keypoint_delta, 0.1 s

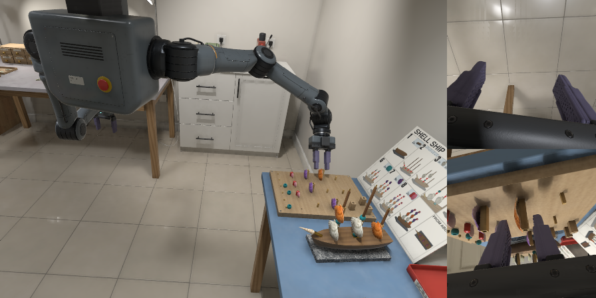R 435 597 904, -2 76 -65, 100 0 -3, 33. L -620 720 1370, 0 100 0, -97 0 25, 94. Base. Camera 1430, 3 51 86, 100 -6 0

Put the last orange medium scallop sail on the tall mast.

R500521494532500498467500500 L500500500
